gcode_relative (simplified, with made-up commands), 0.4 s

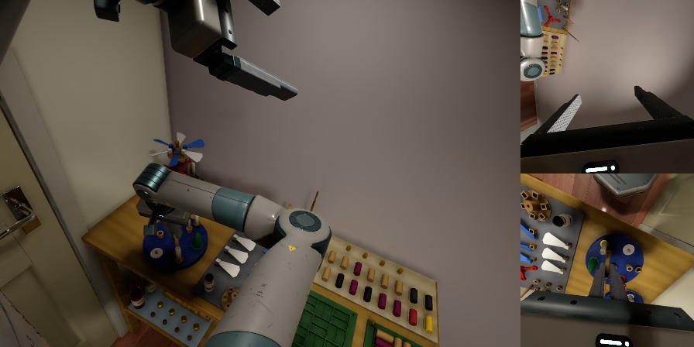R 477 189 929, 22 10 -97, -44 90 -1, 11. L 518 -38 1504, 87 -20 -44, 46 65 61, 128. Base. Camera 163 -259 1610, 66 40 -63, 60 -79 12

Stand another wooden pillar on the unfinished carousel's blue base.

T1 G91 G1 X0.0 Y0.1 Z-9.5 A0.0 B0.0 C0.0 S0.0
T2 G91 G1 X-0.1 Y-0.4 Z0.0
